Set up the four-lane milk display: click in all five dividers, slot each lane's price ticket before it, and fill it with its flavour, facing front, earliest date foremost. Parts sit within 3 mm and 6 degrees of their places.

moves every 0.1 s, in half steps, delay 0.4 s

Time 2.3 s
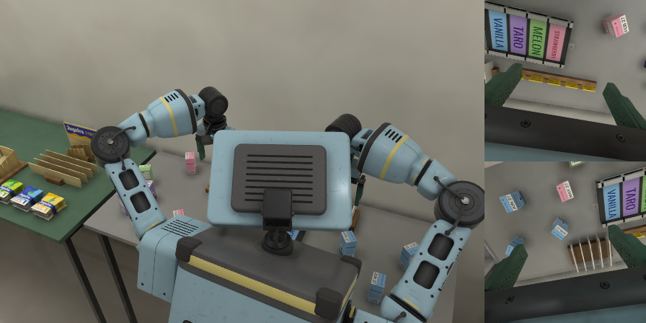C536 R562696471500600500411500545110e615656419 L477698517500600500411500545110e413651475

hold
B500501500
B501505500
B502511501
B503516501
B505520501
B506524501
B506528501
B506531501
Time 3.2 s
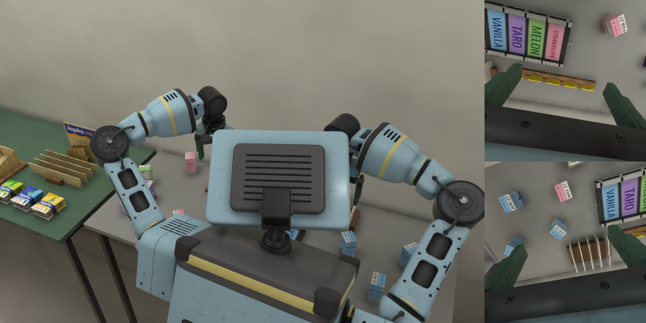C536 R559696472500600500411500545110e611656421 L475698519500600500411500545110e409651478

B507534502
B507535502
B507536502
B507536502
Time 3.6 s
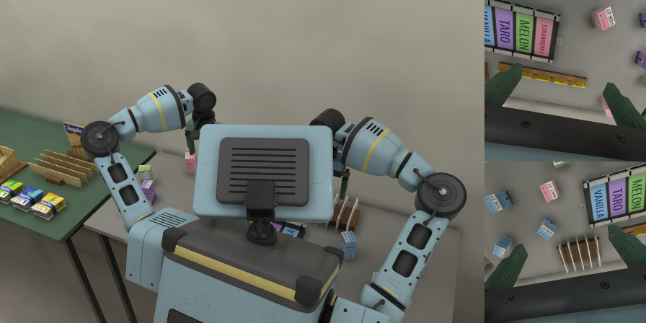C536 R550696480500600500411500545110e602656429 L466698526500600500411500545110e400651485

B508536502
B507534501
B507532501
B506529501
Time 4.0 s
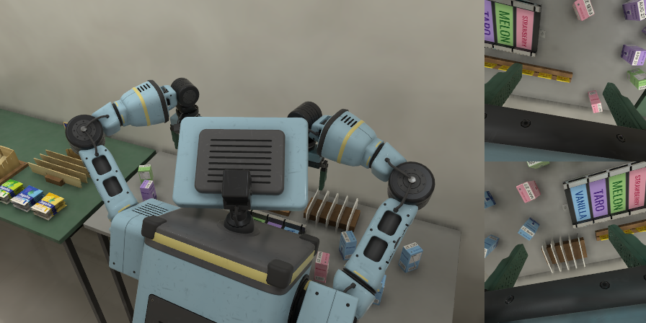C536 R537696490500600500410500544110e589656440 L452698536500600500410500544110e386651494

B505526501
B505523501
B504518501
B503513501
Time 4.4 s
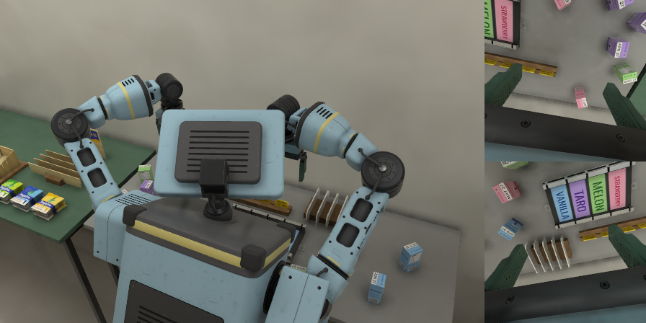C536 R524696500500600500410500544110e577656449 L439698545500600500410500544110e374651503

B502508501
hold
hold
hold
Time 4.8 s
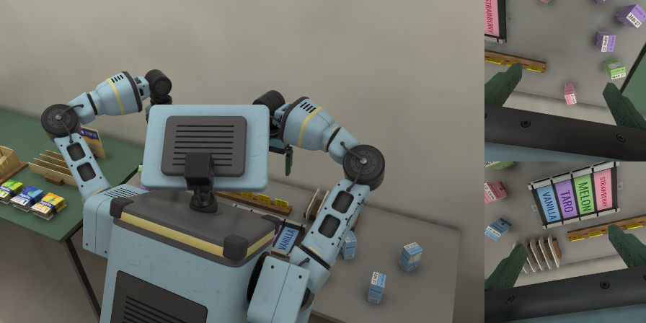C536 R516696506500600500410500543110e570656455 L431698551500600500410500544110e367651508

hold
L496500501
L492498500500498500500
L489496499500496500500
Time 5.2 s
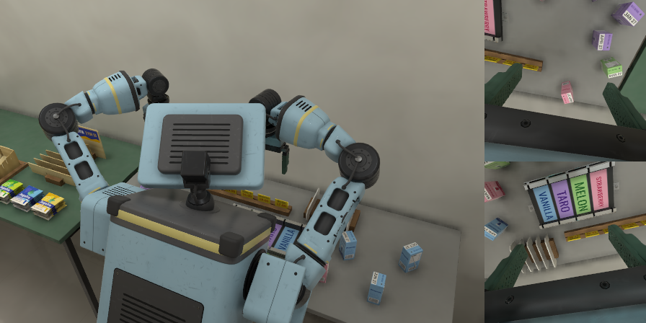C536 R515696507500600500410500543110e569656456 L430698552500600500410500544110e367651508

L485496498501494497500
L480496498501494497500e483500486
L475496500501492497500e484498482
L472494498501490497500e482502483
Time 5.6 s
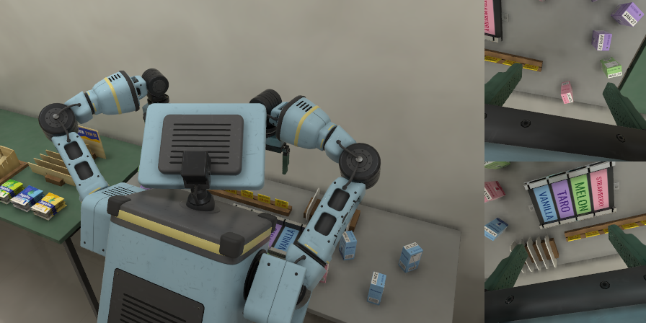C536 R515696507500600500410500543110e569656456 L429698552500600500410500543110e366651508

L470494497501490497500e478506482
L465494496501488497500e474506479
L462496493501486496500e472510477
L460498492499486496500e469512476
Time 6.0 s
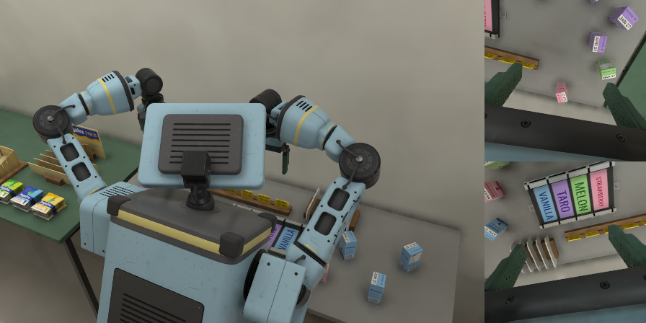C536 R515696507500600500410500543110e569657456 L424697552502600501407501537110e361651505

L460498492498488494500e469514476
L462500491500486494500e467518475
L460504487500486492500e464522473
L460506485498486492500e464526473
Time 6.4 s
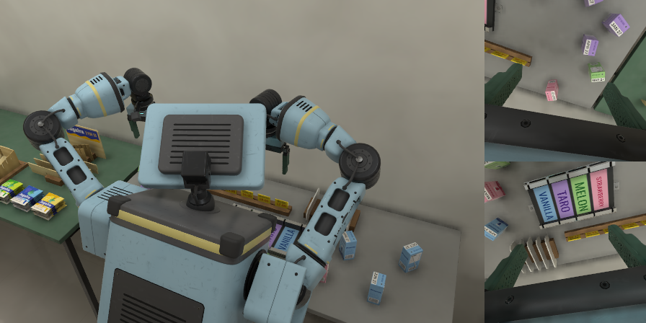C536 R515696507500600500410500543110e569657456 L417696551505600502404504528110e355654500

L464508486497486490500e468528477
L466510486497486490500e468532477
L470514484494488489500e468536479
L476518483494490489500e469540482
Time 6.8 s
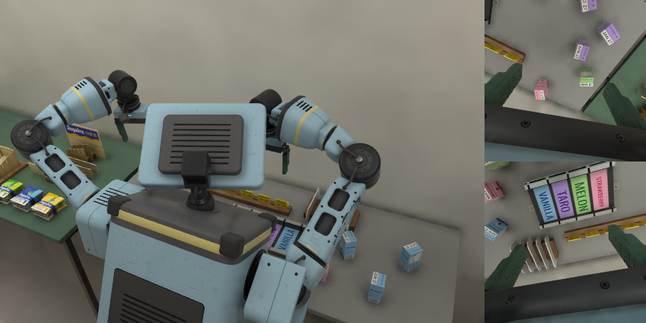C536 R515696507500600500410500543110e569656456 L408696548510599502402510518110e347659494

L480520483494490489500e472542486
L486520483494492487500e476544489
L493522483494494487500
L499524484494496487500
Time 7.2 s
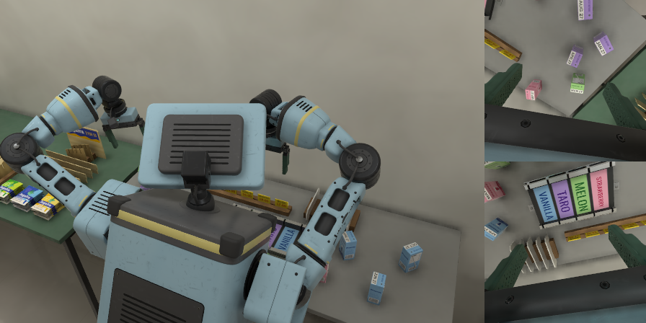C536 R515696507500600500410500543110e569656456 L401699545518598500402518508110e340667489

L505524484492498488500e484552503
L512522484493500490500e490548509
L518522484493504490500e493548513
L524520484494504489500e497550518
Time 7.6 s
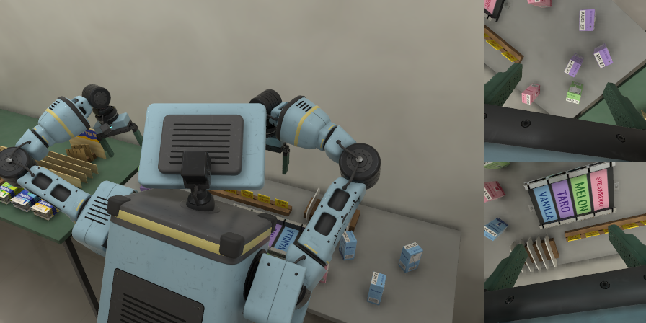C536 R515696507500600500410500543110e569657456 L398703541528596497404528501110e335678488

L531518484495506491500e501548523
L535516485494508494500e507538529
L537514484494510495500e508536531
L539510484496512495500e511530534
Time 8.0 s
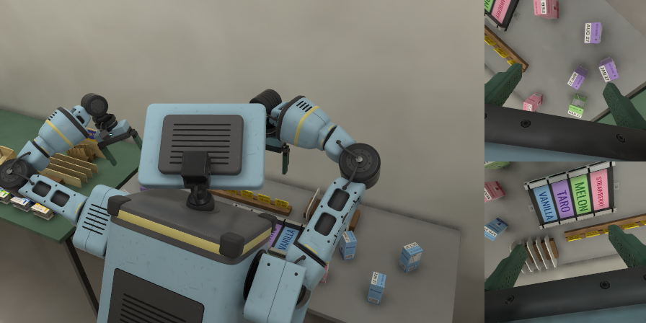C536 R515696507500600500410500543110e569657456 L400708538535593492406535500110e333686489

L541506483497512497500
L543502482497512499500
Re500500500 L543500482500514500500e523514539
L540500481501514502500e524504536
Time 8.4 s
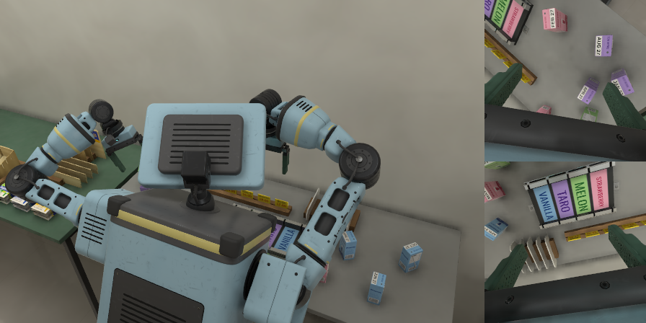C536 R515696507500600500410500543110e569656456 L409712534540591486409541505110e335696497

Re500500500 L541498479504514505500e527498538
L538498480504514507500e527494538
Re499498498 L534494481504514507500e527488533
L532494482504512507500e525484532
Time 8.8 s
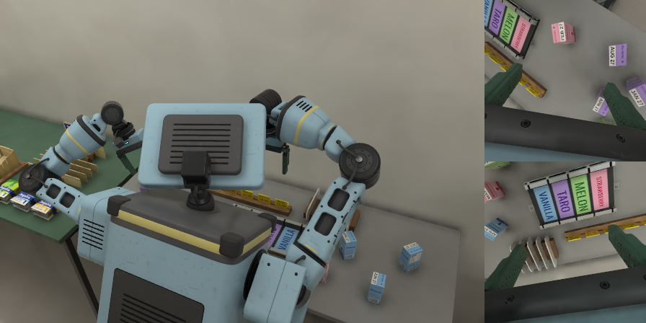C536 R515696507500600500410500543110e569656456 L418712530539590481410541514110e340700505

Re499498498 L528494481505512509500e526480530
L524494482507512510500e527478525
L522494483508510512500e526474523
L520492483508508512500e526472521
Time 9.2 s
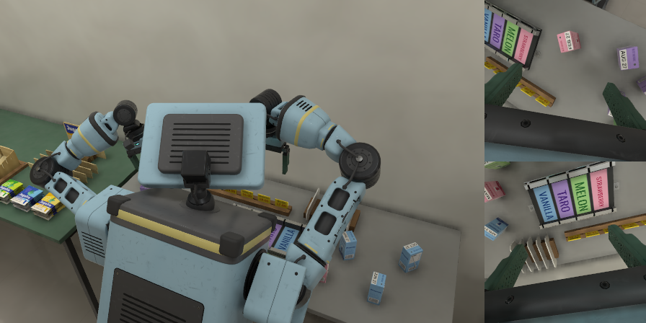C536 R515696507500600500410500543110e569656455 L426711525532593480410536524110e346698513

L516492484510508512500e522474518
L512494486510506512500e519472513
L509496489507506510500e519468509
L507496489507504510500e519468507
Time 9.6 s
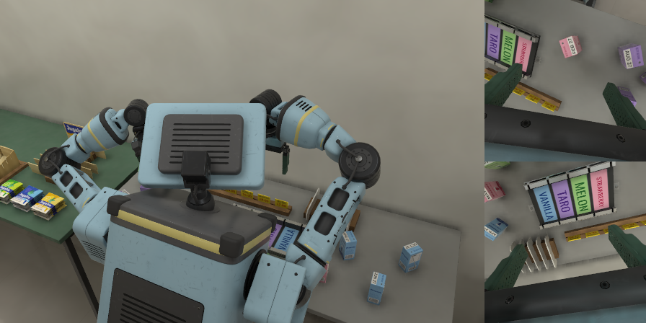C536 R515696507500600500410500543110e569656455 L431710521522596483410527533110e352692519

L505494490507504510500e516470505
L506496492509504510500e519474507
L504496492509502510500e514476504
L503496495507502508500
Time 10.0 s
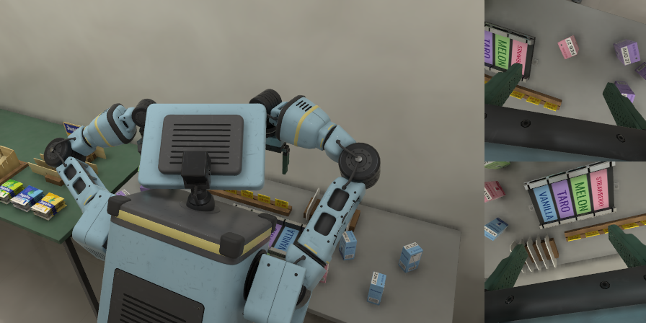C536 R515696507500600500410500543110e569656455 L433709519514598488410517539110e356687520

L501496496504502507500e509482501
L501498496504500505500
L499498496506500505500e503484497
L499498498e503484495
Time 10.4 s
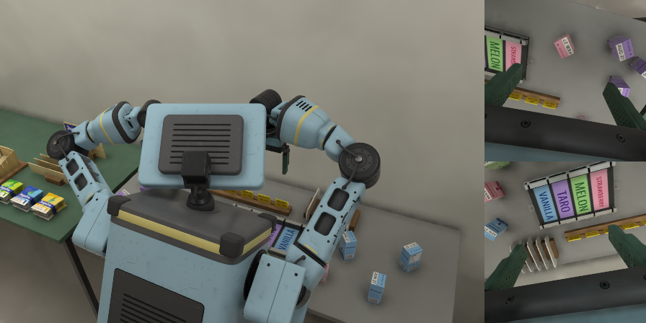C536 R515696507500600500410500543110e569656455 L434708517505600496409507542110e360680522

L500498500503500503500
L500500500
hold
hold
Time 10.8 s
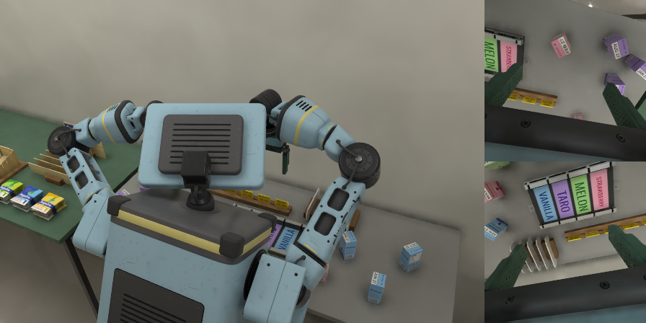C536 R515696507500600500410500543110e569656455 L434707516501600499410501543110e361676521

R510512505
R523526514500500500460
R539546525500500500460
R552562532500500500460
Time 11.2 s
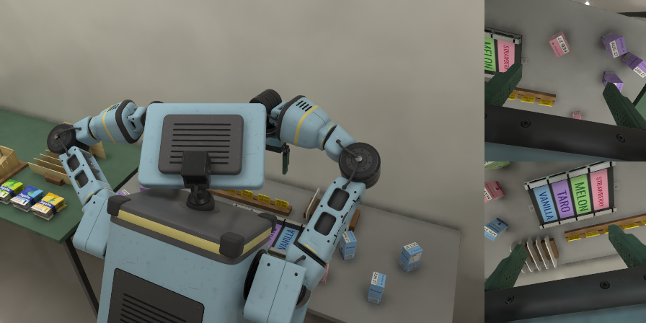C536 R515696507500600500410500543110e569656455 L434707516500600500410500543110e361676521

R562574537500500500460
R568580542500500500460
R568582544
R570582541
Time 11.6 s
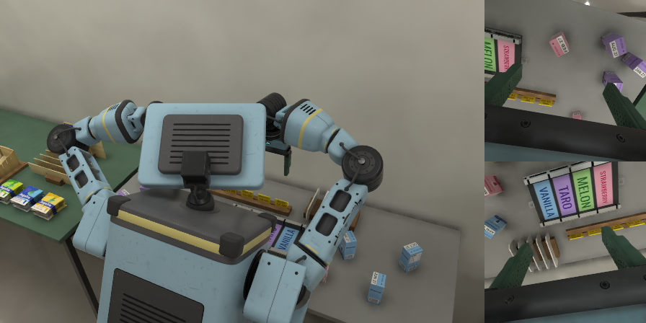C536 R522703511500600500410500543079e574662456 L434707516500600500410500543110e361676521

R570582541502498499500
R568580542e514540504
R563574539
R554564533
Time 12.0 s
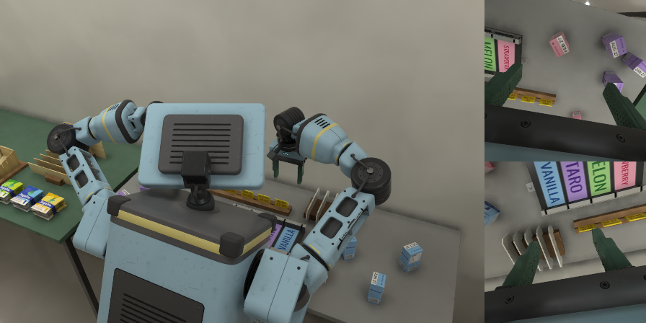C536 R536721519500600500410500543062e580674457 L434707516500600500410500543110e361676521

R541548525
R526530515
R511514507
R503504503
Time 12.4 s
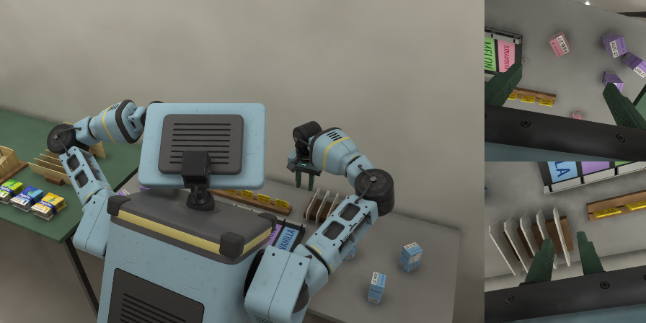C536 R551738528500600500409500542032e583683458 L434707516500600500410500543110e361676521

hold
hold
hold
hold
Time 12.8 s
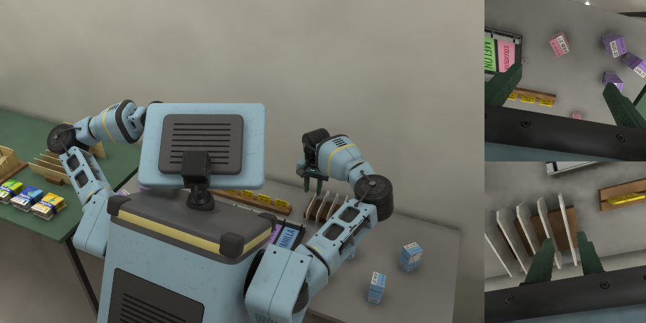C536 R556744530500600500409500542032e583685459 L434707516500600500410500543110e361676521

hold
R498500501
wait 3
R505516509
R509534520500500500492
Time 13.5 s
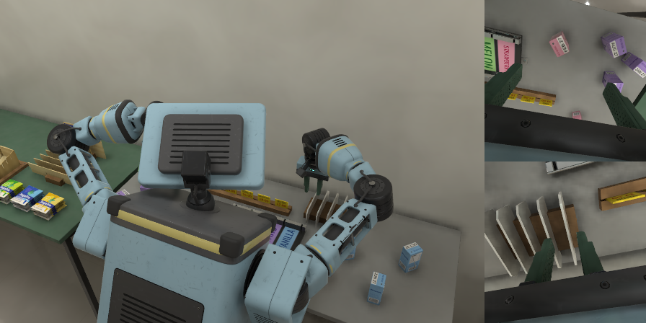C536 R556744531501600500409500542032e583685459 L434707516500600500410500543110e361676521

R510554526
R510564524500500500487
R505562515
R502554506
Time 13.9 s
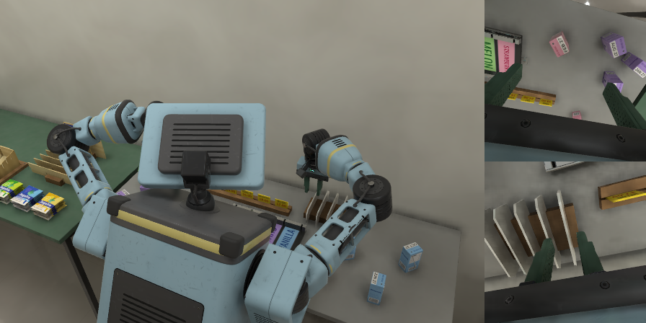C536 R557747533500600500409500542029e582688461 L434707516500600500410500543110e361676521

R500542500
R500530500
R500516500
hold
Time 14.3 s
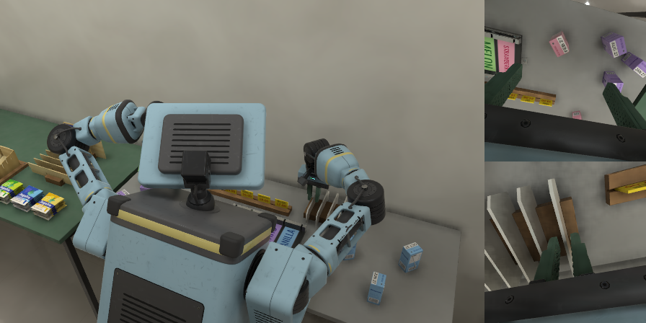C536 R558760536500600500409500542016e580695464 L434707516500600500410500543110e361676521

hold
R500498500500500500484
hold
hold
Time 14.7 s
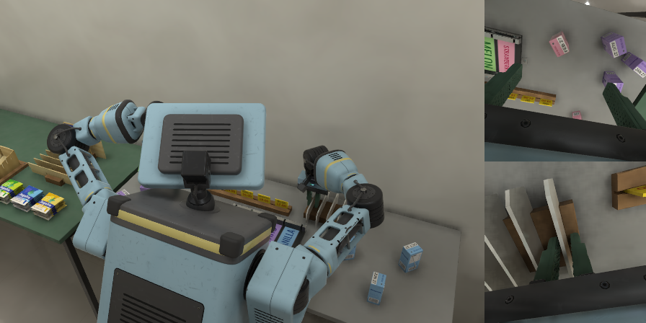C536 R558765536501600500409500542016e580697464 L434707516500600500410500543110e361676521

hold
hold
hold
R500482500
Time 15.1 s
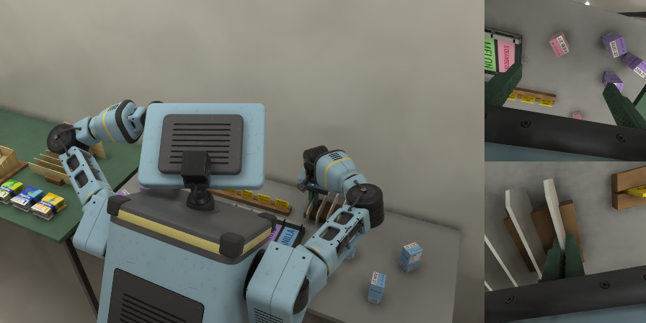C536 R558764536501600500409500542003e580697464 L434707516500600500410500543110e361676521

R498462501
R493444498e499464496
R477436495
R446448490
R415468483
R395486479 L500500500
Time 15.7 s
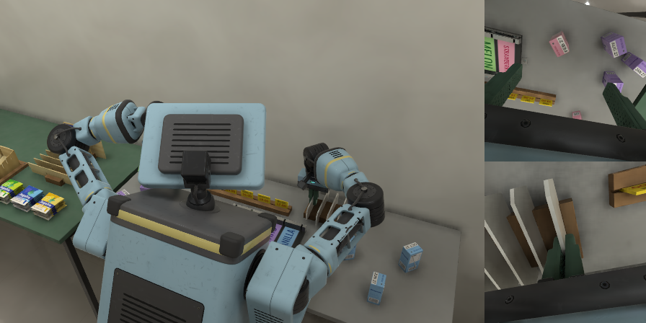C536 R558759536501600500409501542003e580693464 L434707516500600500410500543110e361676521

R385494480
R382498478
R383500476e455486529
R384502478
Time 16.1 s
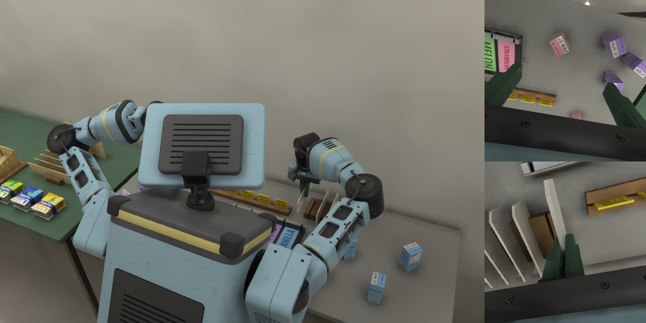C536 R547750534501600500409501543003e578688465 L434707516500600500410500543110e361676521

R384502478
R381504476
R384506478501500502500
R393510479
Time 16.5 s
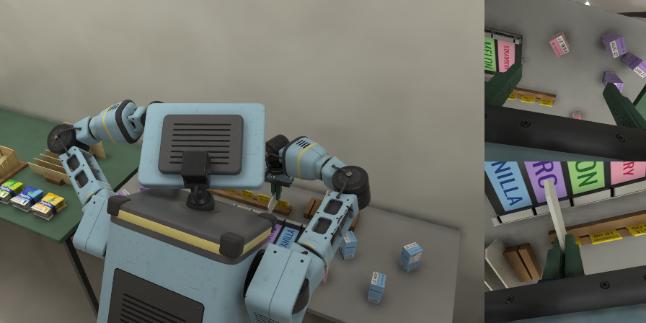C536 R518749529501600500410501543003e566685473 L434707516500600500410500543110e361676521

R408516481
R435520487e454502514
R462520493
R485512498
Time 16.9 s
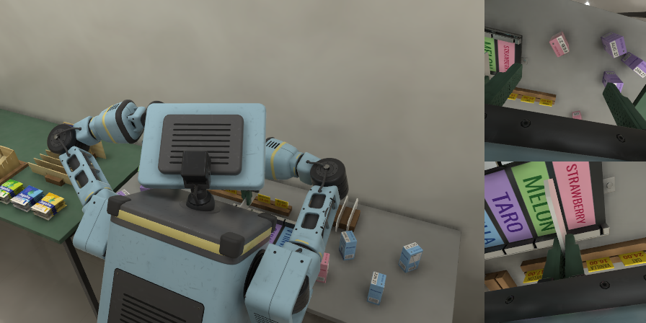C536 R495750525501600500410500543003e555685479 L434707516500600500410500543110e361676521

hold
R500500500
hold
hold
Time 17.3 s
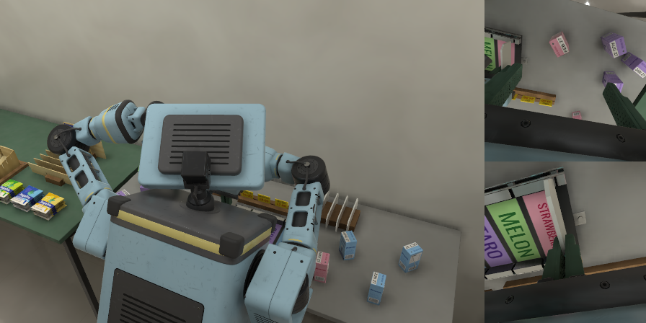C536 R480754522500600501409500543003e544686483 L434707516500600500410500543110e361676521

R503504501507500496500
R504508501515500493500
R503514501
R501518502
R499516498
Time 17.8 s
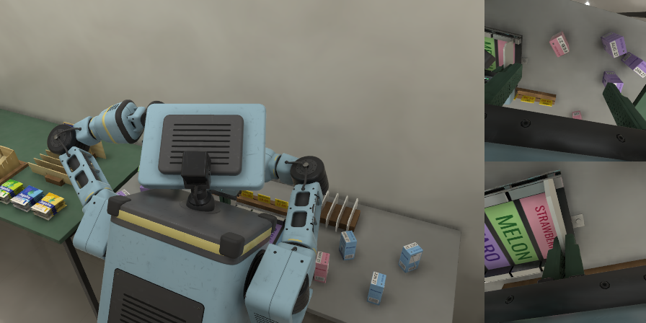C536 R480755523501600501410500543003e544686483 L434707516500600500410500543110e361676521

R498512494
R498512494
R499514498498500501500
R500518500490498503500
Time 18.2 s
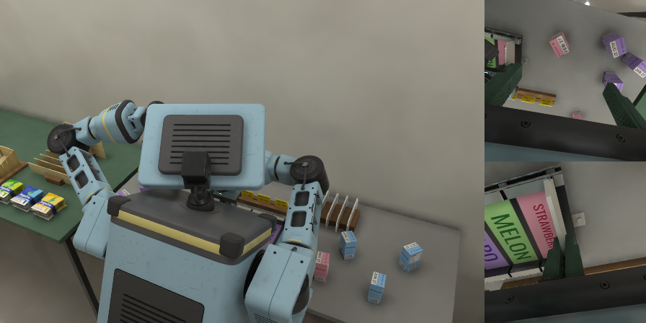C536 R480757523503600507409500543003e544686483 L434707516500600500410500543110e361676521

R501522502485498507500
R501522502491500505500
R501520502
R500514500
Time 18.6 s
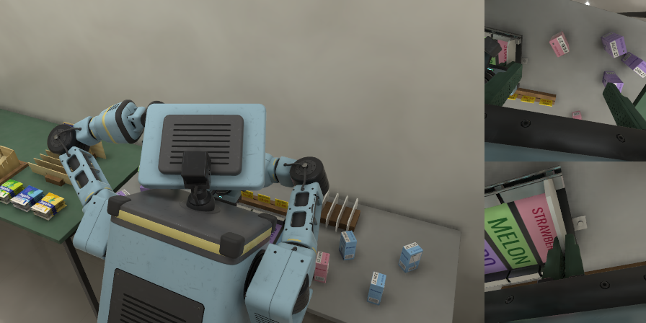C536 R480760522503600507410500543003e544688483 L434707516500600500410500543110e361676521

hold
R500504500
R500496500
R500494500
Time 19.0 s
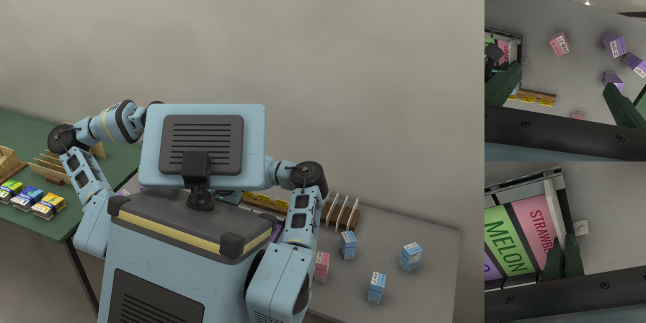C536 R480764523500600501409500542003e544692484 L434707515500600500410500543110e361676521

R500494500500500500500
hold
hold
R500496500500500500517
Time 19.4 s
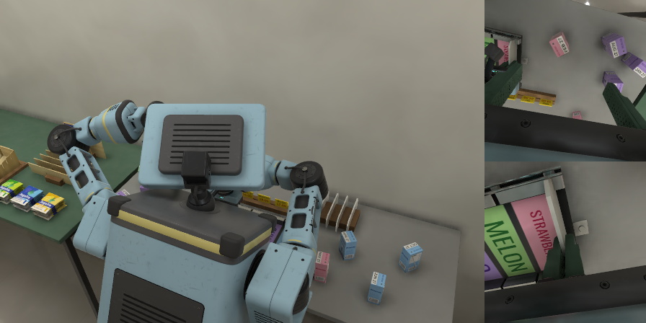C536 R480764523500600500409500542003e544692484 L434707516500600500410500543110e361676521

hold
R499482498
R502464499
R504444501
R510438499
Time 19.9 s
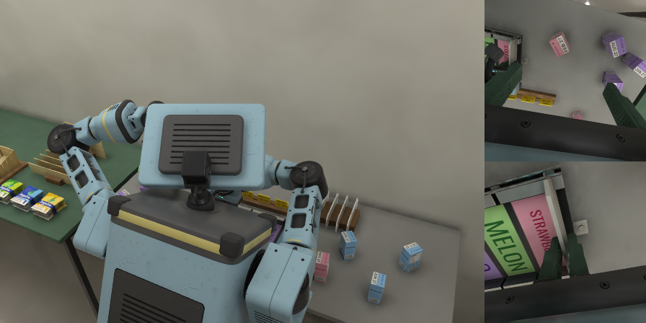C536 R480763523500600501409500542020e544691484 L434707516500600500410500543110e361676521

R540456500
R573480504500500500512
R601490508e573490471
R620490508e582490462
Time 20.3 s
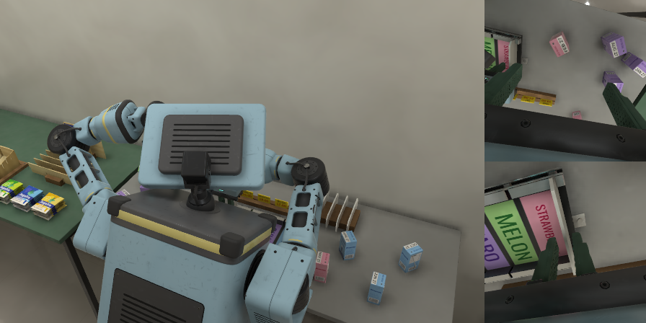C536 R481752523500600501409500542020e545686482 L434707516500600500410500543110e361676521

R628490508e584494455
R628492506
R626490507
R628490508
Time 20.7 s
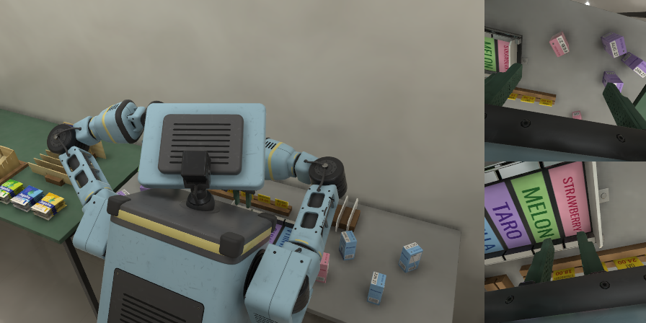C536 R502748523500600501409500542032e561683475 L434707516500600500410500543110e361676521

R628492508
R626492507
R619492506e539500458
R607492506e528496468
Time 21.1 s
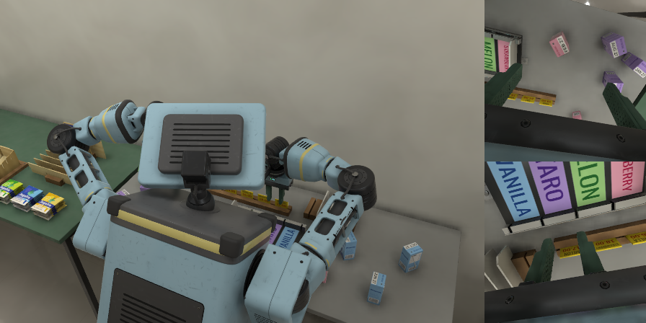C536 R530746524500600501409500542032e577684464 L434707516500600500410500543110e361676521

R581492506
R551496503
R523498501
hold
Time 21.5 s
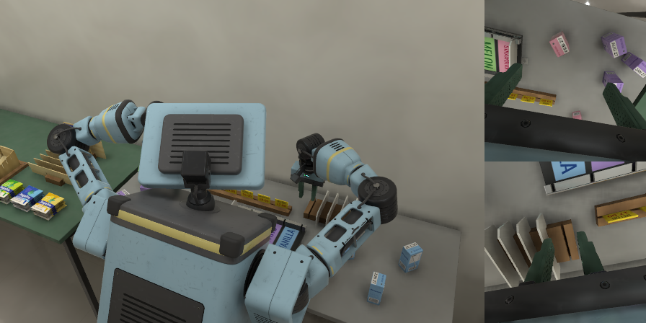C536 R556744525500600500409500542032e586685455 L434707516500600500410500543110e361676521

R500500500
hold
hold
hold
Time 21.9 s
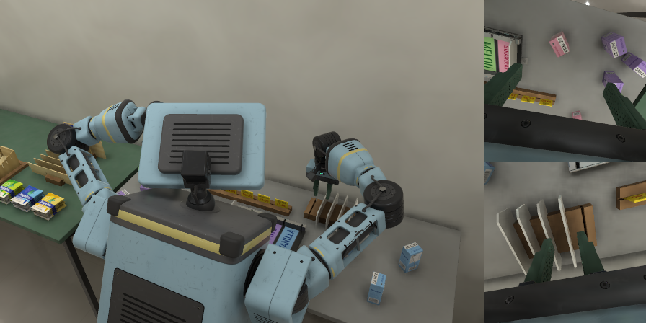C536 R563744525500600500409500542032e588685453 L434707516500600500410500543110e361676521

R504516513
R510532524500500500493
R514552531
R512562532500500500485
R508564518
R502556506
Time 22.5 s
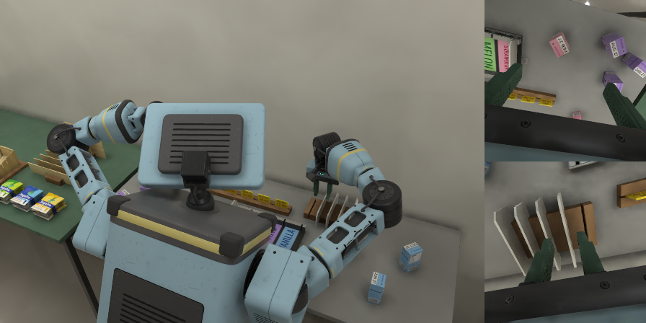C536 R564747528500600500409500542031e587687455 L434707516500600500410500543110e361676521

R500544500
R500530500
R500514500
R500504500
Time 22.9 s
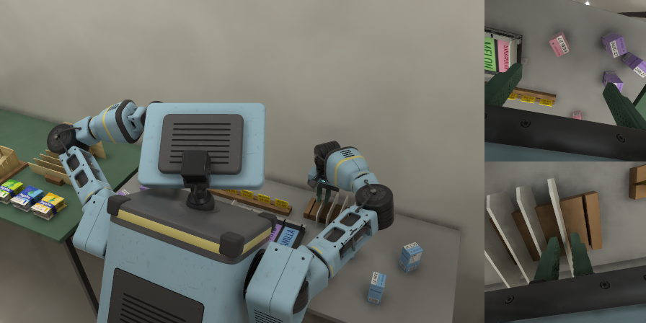C536 R566761532500600500409500542016e584695459 L434707516500600500410500543110e361676521

hold
R500500500500500500484
hold
hold
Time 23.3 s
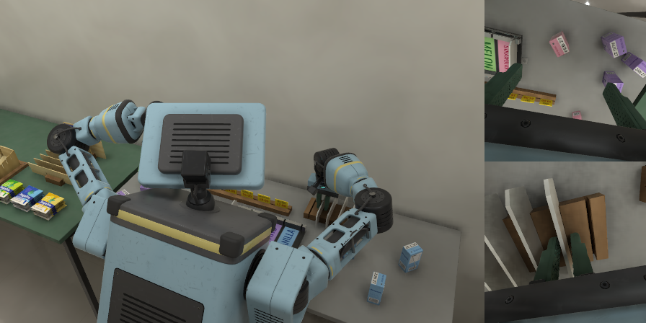C536 R566765532500600500409500542016e584697459 L434707516500600500410500543110e361676521

hold
hold
hold
R500480500
R497456499
